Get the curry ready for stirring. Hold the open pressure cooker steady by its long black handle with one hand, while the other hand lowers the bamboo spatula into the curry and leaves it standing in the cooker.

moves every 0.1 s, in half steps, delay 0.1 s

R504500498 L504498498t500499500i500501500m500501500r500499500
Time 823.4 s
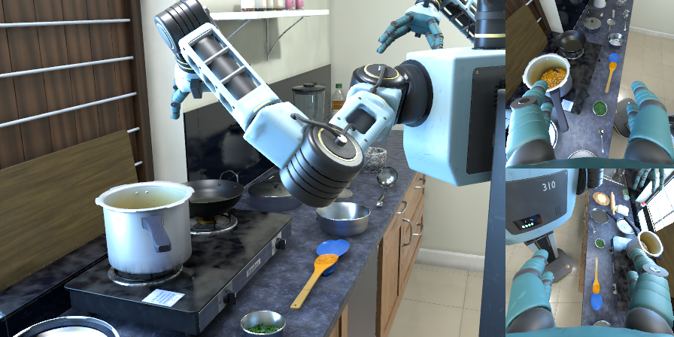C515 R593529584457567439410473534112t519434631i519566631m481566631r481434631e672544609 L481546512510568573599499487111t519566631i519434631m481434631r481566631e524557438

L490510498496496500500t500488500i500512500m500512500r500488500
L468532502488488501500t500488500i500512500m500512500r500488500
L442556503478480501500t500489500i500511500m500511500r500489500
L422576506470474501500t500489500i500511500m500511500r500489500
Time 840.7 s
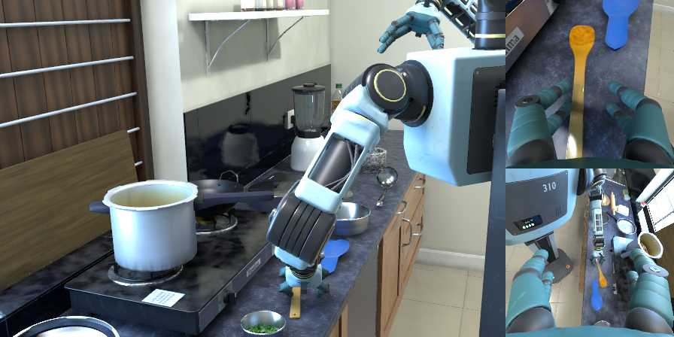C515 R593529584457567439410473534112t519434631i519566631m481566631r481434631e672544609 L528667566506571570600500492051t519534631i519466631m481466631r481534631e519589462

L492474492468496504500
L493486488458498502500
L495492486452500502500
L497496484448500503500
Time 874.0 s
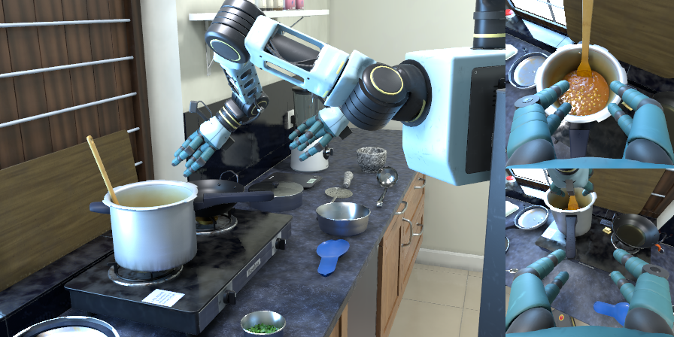C515 R530584587421561508506495600066t519459631i519541631m481541631r481459631e646562604 L461590576428569497494498600055t519536631i519464631m481464631r481536631e495512512

R585536528489530489500 L645514485499500448500
R557528515492522490500 L625534486500500454500
R532518506 L601556487500500462500
L568574491501500472500
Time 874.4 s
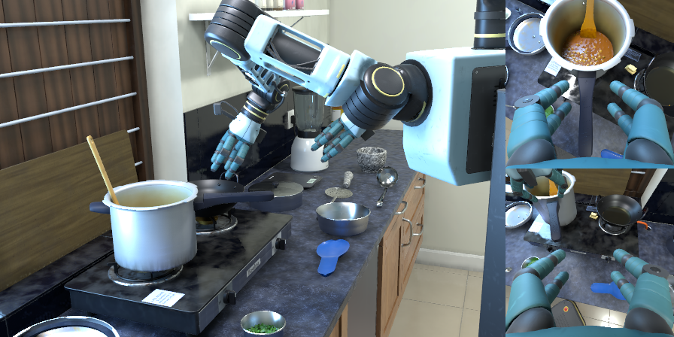C515 R544588593426565517522499598066t519459631i519541631m481541631r481459631e657564605 L484593574448585498494499600055t519536631i519464631m481464631r481536631e495512509

L538584494
L516580495
L506568496
L504544496
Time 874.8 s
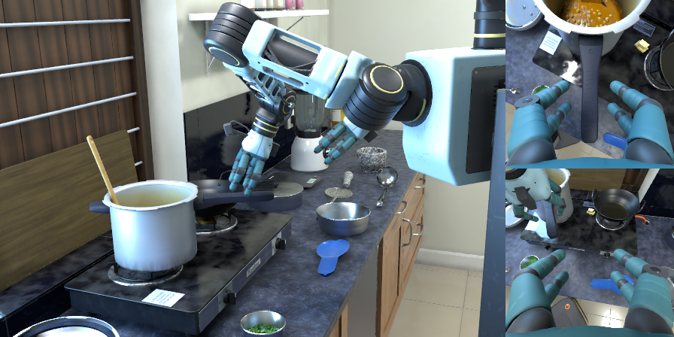C515 R545589593428567518524500597066t519459631i519541631m481541631r481459631e658564605 L492605573458591497494500600055t519536631i519464631m481464631r481536631e494515512

L504522498500502498500
hold
hold
hold
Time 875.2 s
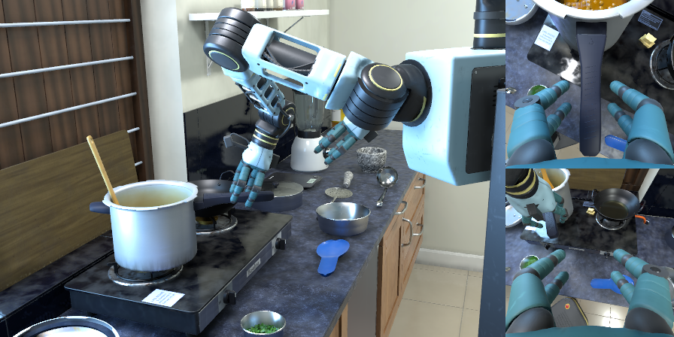C515 R546589593428567518524500597066t519459631i519541631m481541631r481459631e658564605 L492611573459591498494500600055t519536631i519464631m481464631r481536631e494517515

L502498498
hold
L502498498t500495500i500505500m500505500r500495500
L500498500
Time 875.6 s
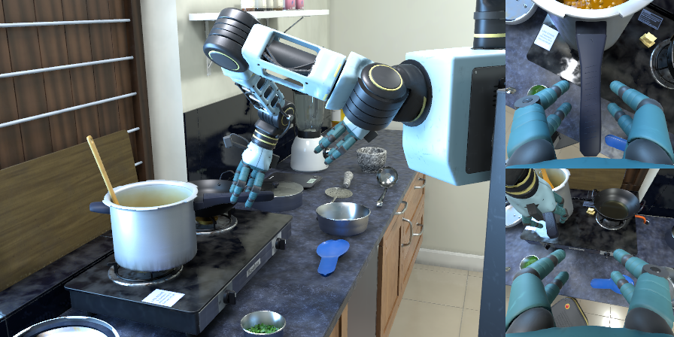C515 R545589593428567518524500597066t519459631i519541631m481541631r481459631e658564605 L492611573459591498495500600055t519536631i519464631m481464631r481536631e494517514

L498498500500502500500t500495500i500505500m500505500r500495500
L498498500t500495500i500505500m500505500r500495500
Lt500495500i500505500m500505500r500495500
Lt500494500i500505500m500505500r500495500
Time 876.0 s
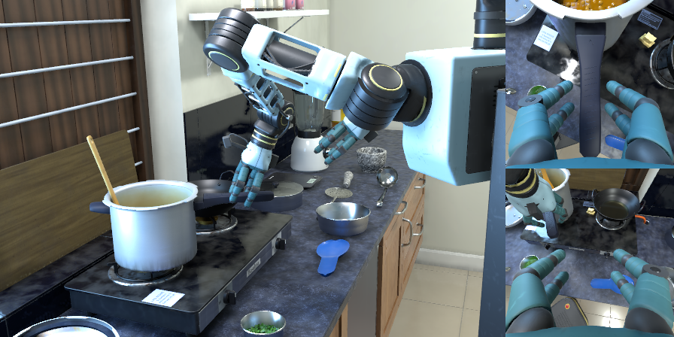C515 R545589593428567518524500597066t519459631i519541631m481541631r481459631e658564605 L491611573460591498495500600044t519530631i519469631m481469631r481530631e494517514

Lt500494500i500505500m500505500r500495500
Lt500494500i500505500m500505500r500495500
Lt500494500i500506500m500505500r500495500
Lt500494500i500505500m500505500r500496500
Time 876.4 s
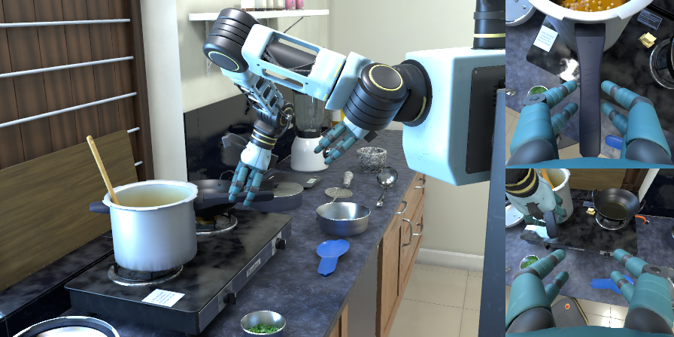C515 R545589593428567518524500597066t519459631i519541631m481541631r481459631e658564605 L491611573460591498496500600031t519523631i519475631m481475631r481525631e494517514

Lt500500499i500505500m500505500r500496500
L502498498i500501500m500499500r500495500
Lt500490497i500512496m500511497r500489497
Lt500478492i500528487m500527488r500473488
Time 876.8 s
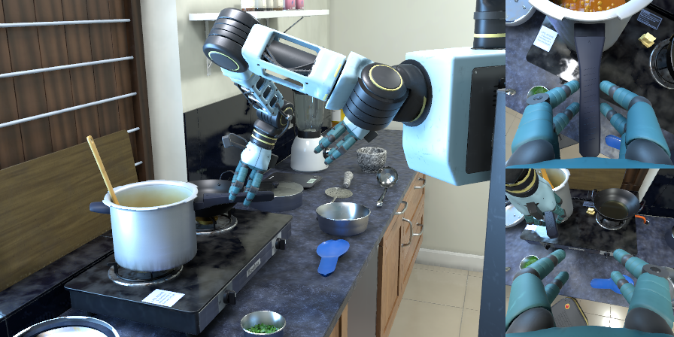C515 R546589593428567518524500597066t519459631i519541631m481541631r481459631e657564605 L491611573460591498496500600027t519522631i519478632m481478631r481522631e493517514

Lt500470485i500541475m500541476r500460476
Lt500469484i500543473m500542474r500459474
L504498494500502500500e496508494
L503498482502510500500t500471485
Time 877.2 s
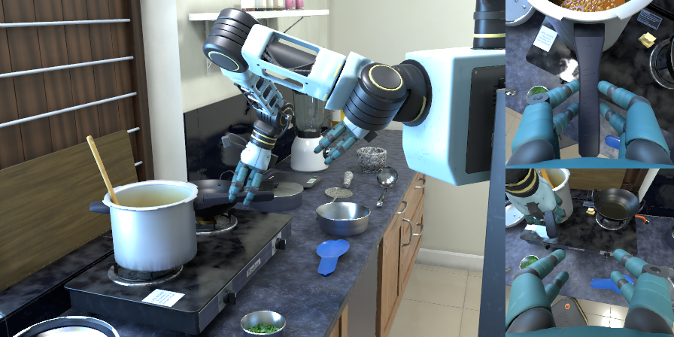C515 R545589593428567518524500597066t519459631i519541631m481541631r481459631e657564605 L491611573460591498496500600022t519518630i519480631m481479631r481519630e493517514

L502498468502520500500
L500498450500532502500
L497498436500538502500
R502498498 L492498424500544502500
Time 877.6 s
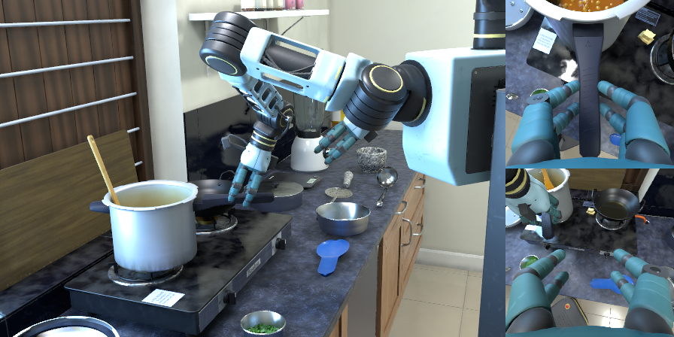C515 R546589593428567518524500597066t519459631i519541631m481541631r481459631e657564605 L491611570459591502504500600022t519518630i519479631m481480631r481519631e492518508

L488498418500546500500e489550356
L488498418500550500500e510512371
L488500420500552500500e533452402
L482500417500552500500
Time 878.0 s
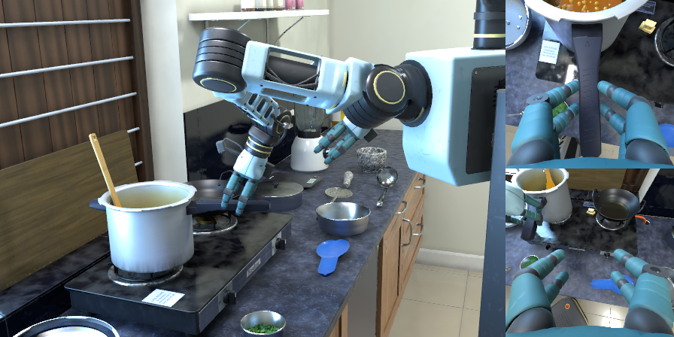C515 R545589593428567518524500597066t519459631i519541631m481541631r481459631e657564605 L488611558461591511526500597022t519518630i519479631m481480630r481520631e490524488

L472498411498552500500
L461498406498552500500
L451498406498552500500
L441498409500552500500
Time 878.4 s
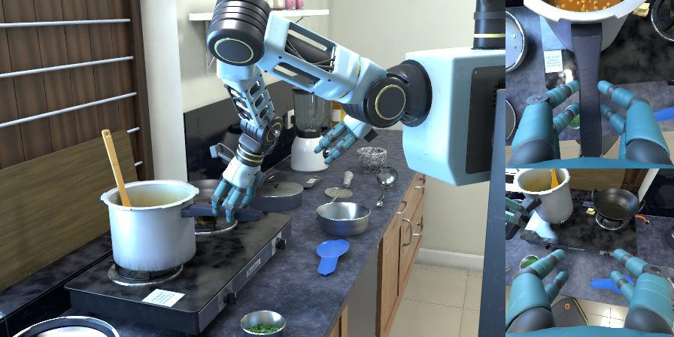C515 R546589594428567518524500597066t519459631i519541631m481541631r481459631e658564605 L484611546465591521551500586022t519518630i519480631m481481630r481520631e498509478

L434498413500552500500
L426498418500550500500
L422498424500550502500
L417498434500550502500e505466604
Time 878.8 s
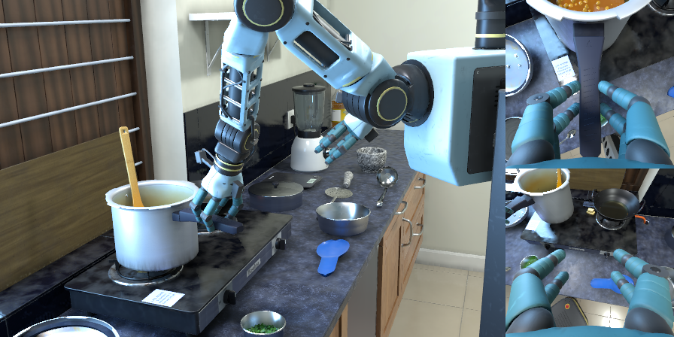C515 R546589593428567518524500597066t519459631i519541631m481541631r481459631e657564605 L476611533473591530573499568022t519519631i519480631m481480630r481520631e508497478

L413498440500550502500e489492593
L413498446498546502500e475514571
L416498452498542500500
L420498458498536502500
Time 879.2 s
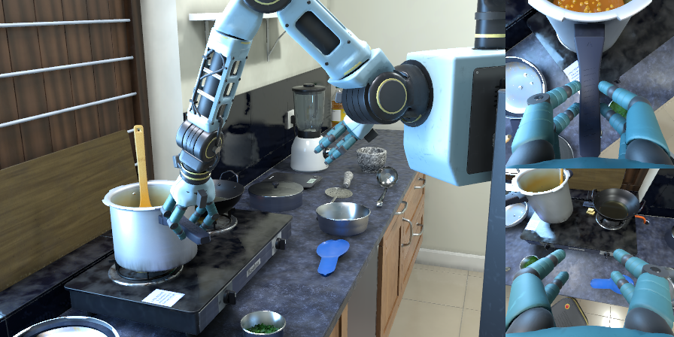C515 R545589593428567518524500597066t519459631i519541631m481541631r481459631e657564605 L463611524482591537589499546022t519519631i519480631m481480630r481520631e508493492

L428498465498530502500
L447498477500520502500
hold
L486498493
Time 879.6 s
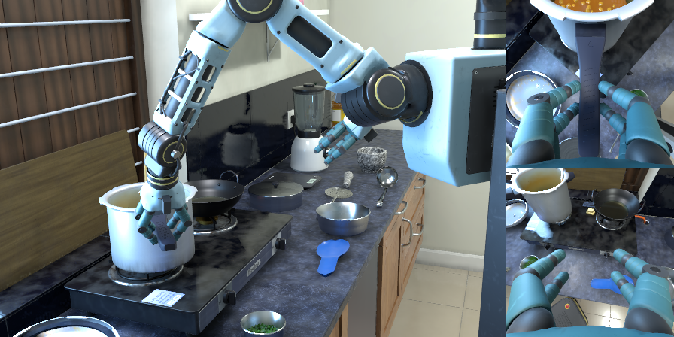C515 R545589593428567518524500597066t519459631i519541631m481541631r481459631e658564605 L452611519489591539596500528022t518519631i519481631m481480631r481520631e503498497

hold
hold
hold
L500498498500496500500
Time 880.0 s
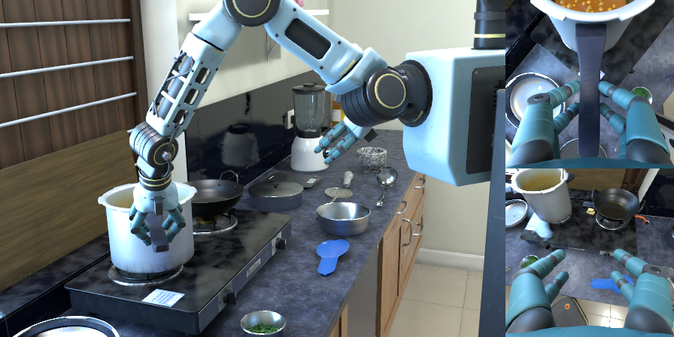C515 R546589593428567518524500597066t519459631i519541631m481541631r481459631e658564605 L450611518490591540597500526022t518519631i519481631m481480631r481519630e502499497

hold
hold
hold
hold
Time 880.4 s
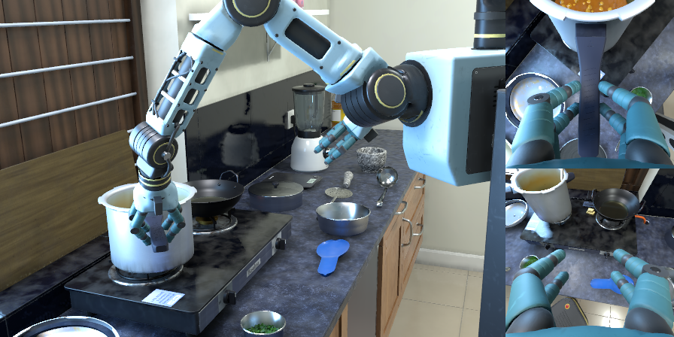C515 R545589593428567518524500597066t519459631i519541631m481541631r481459631e658564605 L450611518490591539597500526022t518519631i519481631m481480631r481519630e502499497

hold
hold
hold
hold
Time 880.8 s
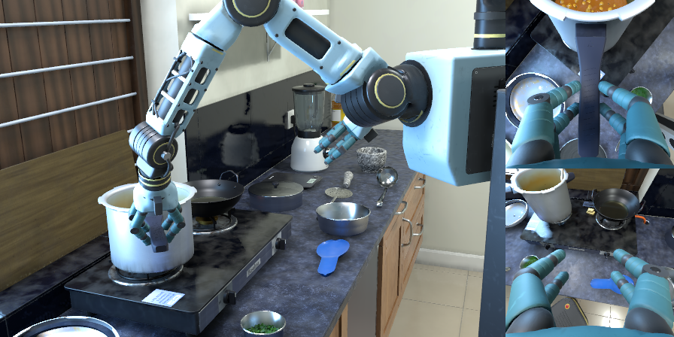C515 R545589593428567518524500597066t519459631i519541631m481541631r481459631e658564605 L450611518490591539597500526022t518519631i519481631m481480631r481519630e502499497

hold
hold
hold
hold
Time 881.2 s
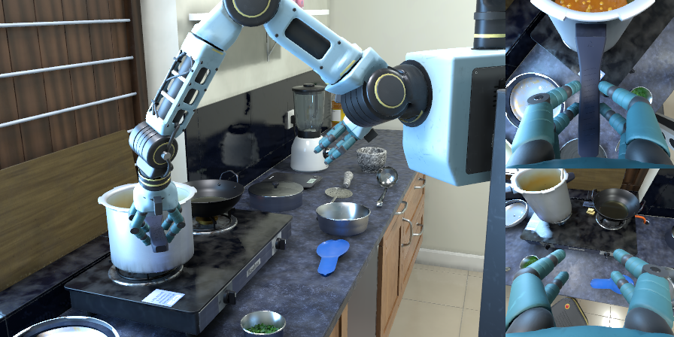C515 R545589593428567518524500597066t519459631i519541631m481541631r481459631e658564605 L450611518490591539597500526022t518519631i519481631m481480631r481519630e502499497

hold
hold
hold
hold
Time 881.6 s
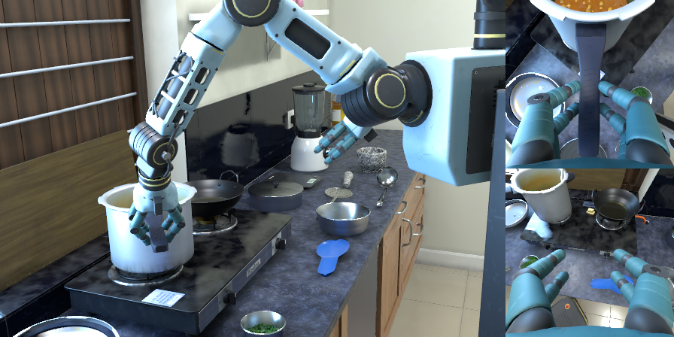C515 R545589593428567518524500597066t519459631i519541631m481541631r481459631e658564605 L450611518490591539597500526022t518519631i519481631m481480631r481519630e502499497

hold
hold
hold
Lt500471486r500460473
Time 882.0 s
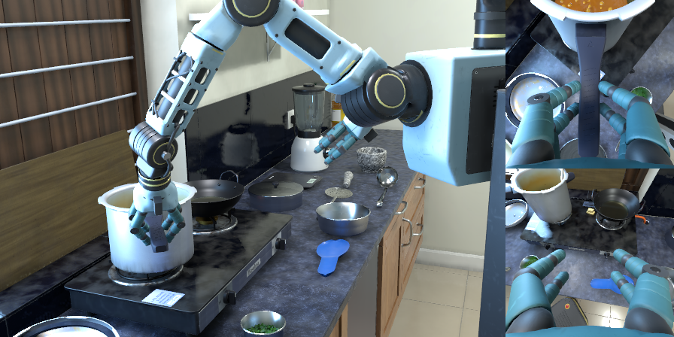C515 R545589593428567518524500597066t519459631i519541631m481541631r481459631e658564605 L450611518490591539597500526022t518519631i519481631m481480631r481519630e502499497

hold
hold
hold
hold
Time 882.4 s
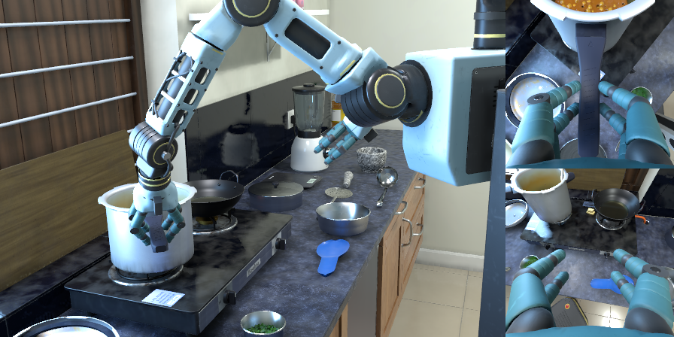C515 R545589593428567518524500597066t519459631i519541631m481541631r481459631e658564605 L450611518490591539597500526022t518519631i519481631m481480631r481519630e502499497

hold
hold
hold
hold
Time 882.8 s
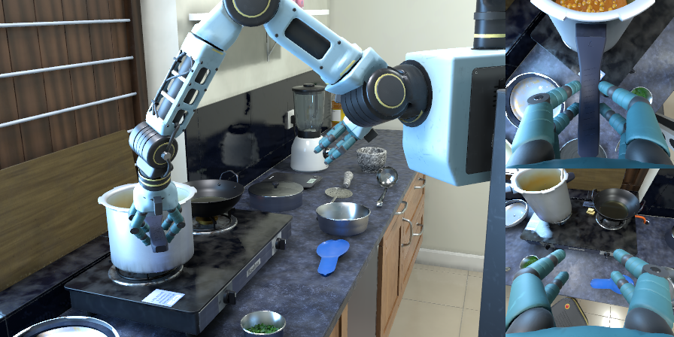C515 R545589593428567518524500597066t519459631i519541631m481541631r481459631e658564605 L450611518490591539597500526022t518519631i519481631m481480631r481519630e502499497

hold
hold
hold
hold
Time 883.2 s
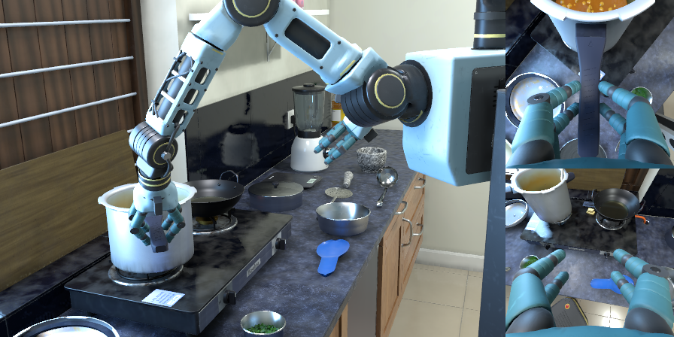C515 R545589593428567518524500597066t519459631i519541631m481541631r481459631e658564605 L450611518489591539597500526022t518519631i519481631m481480631r481519630e502499497

L502498500
hold
hold
hold
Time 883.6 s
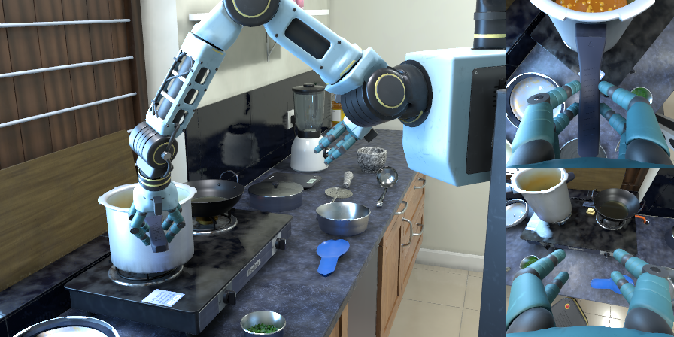C515 R545589593428567518524500597066t519459631i519541631m481541631r481459631e658564605 L450611518489591539597500526022t518519631i519481631m481480631r481519630e502499497

Lm500541473
hold
hold
hold
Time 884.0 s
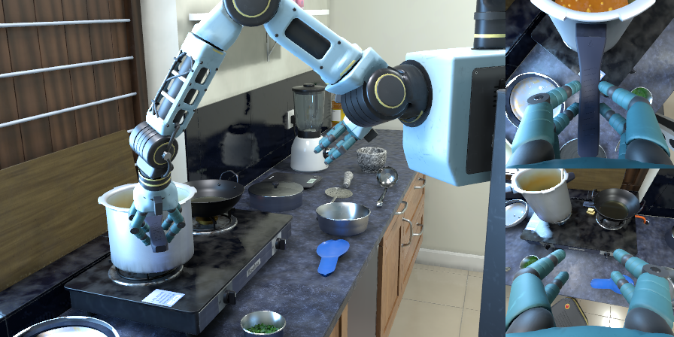C515 R545589593428567518524500597066t519459631i519541631m481541631r481459631e658564605 L450611518489591539597500526022t518519631i519481631m481480631r481519630e502499497

hold
hold
hold
hold
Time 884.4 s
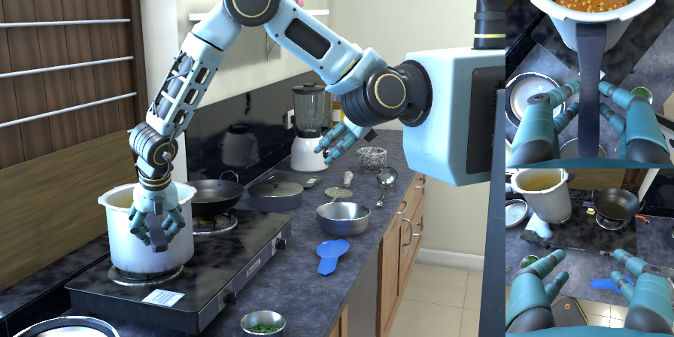C515 R545589593428567518524500597066t519459631i519541631m481541631r481459631e658564605 L450611518489591539597500526022t518519631i519481631m481480631r481519630e502499497

hold
hold
hold
hold
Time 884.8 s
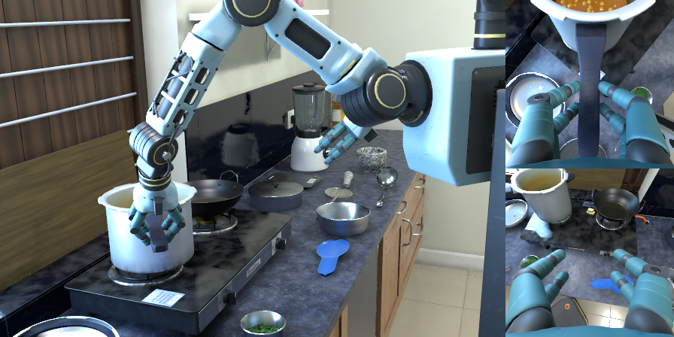C515 R545589593428567518524500597066t519459631i519541631m481541631r481459631e658564605 L450611518489591539597500526022t518519631i519481631m481480631r481519630e502499497

hold
hold
Lt500482494i500528487m500528487r500473487
Lt500497499i500505498m500505498r500495498
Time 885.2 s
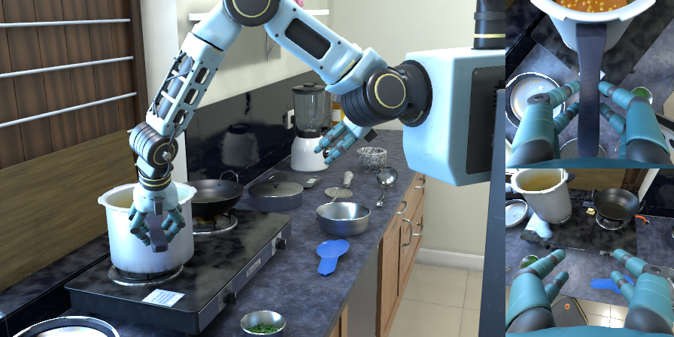C515 R545589593428567518524500597066t519459631i519541631m481541631r481459631e658564605 L450611518489591539597500526022t518519631i519481631m481480631r481519630e502499497

Lt500502500i500498500m500498500r500502500
Lt500503500i500496500m500497500r500504500
Lt500507500i500492500m500493500r500507500
Lt500521500i500480500m500479500r500522500
